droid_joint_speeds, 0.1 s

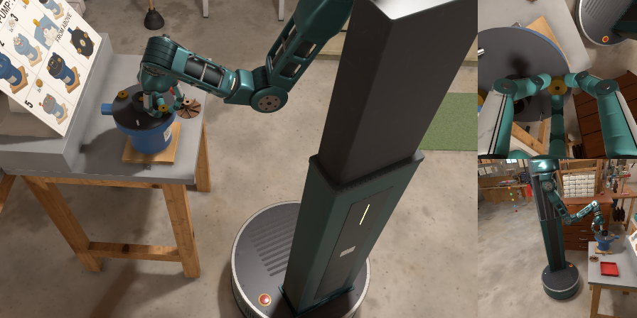R joints -70 17 108 -38 -105 -128, 278 346 184, 0 0 -100, -100 -1 0, 21, tips 0 -19 152, 16 9 152, -16 9 152. Torso joints 774. Base. Camera -533 507 1050, 54 -25 -81, -42 -91 0

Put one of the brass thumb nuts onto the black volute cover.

[0.00, 0.05, 0.10, -0.03, -0.12, -0.10, 0.96, 0.000, 0.000, 0.000, 0.000, 0.000, 0.000, 0.000, 0.000, 0.000, 0.000, 0.000, 0.000, 0.00]
